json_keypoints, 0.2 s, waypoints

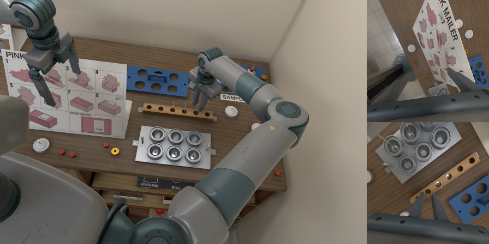R 689 -190 77, 0 0 -100, 50 87 0, 25. L 435 201 290, -1 0 -100, 100 0 -1, 128. Base. Camera 25 -244 950, 54 8 -84, 32 -94 12
{"right": {"points": [689.3, -190.9, 197.4, 678.3, -210.0, 77.3, 700.7, -170.9, 77.5]}, "left": {"points": [435.7, 201.3, 410.2, 509.1, 201.0, 289.8, 361.1, 200.8, 290.6]}, "base": [0.0, 0.0, 0.000]}

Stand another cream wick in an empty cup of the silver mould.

{"right": {"points": [688.8, -191.0, 197.0, 684.0, -199.2, 76.9, 694.0, -181.9, 77.0]}}
